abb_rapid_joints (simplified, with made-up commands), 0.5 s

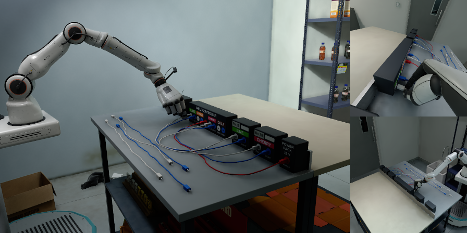R joints 21 44 80 -65 50 114, 737 -373 42, 38 -6 -92, -26 -97 -4, 0, tips 20 56 176, 23 76 178, 9 64 90, -14 60 79, -31 59 72. Torso joints 527. Base. Camera -207 -1604 492, 56 78 -28, 80 -60 -4
MoveAbsJ [20.6,44.4,80.2,-64.7,50.2,114.2], v10, fine, tool0;
g_MoveTo 0.0;
Set_thumb [20.3,56.0,175.9];
Set_index [23.1,76.1,178.3];
Set_middle [9.2,63.5,89.8];
Set_ring [-14.1,60.1,79.4];
Set_little [-31.1,59.1,72.0];
Set_torso [527.5];
Set_base [0.0,0.0,0.0];

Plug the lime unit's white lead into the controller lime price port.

MoveAbsJ [19.9,45.6,77.6,-64.1,51.2,113.0], v30, fine, tool0;
Set_thumb [23.3,73.3,169.4];
Set_index [27.0,56.7,170.5];
Set_middle [9.2,63.6,89.7];
Set_ring [-14.3,60.6,79.2];
Set_little [-30.5,59.1,71.9];
Set_base [-0.1,0.0,0.0];
